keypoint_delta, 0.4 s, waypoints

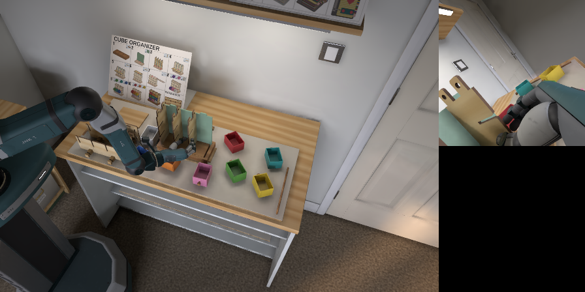R -100 983 857, 39 17 90, 92 -1 -39, 15, tips 15 32 124, 21 62 126, 5 62 125. Base. Camera 1108, 2 76 65, 100 -3 0

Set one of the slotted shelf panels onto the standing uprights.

R453479493489519497477541500t500500500m500500500 B500500500
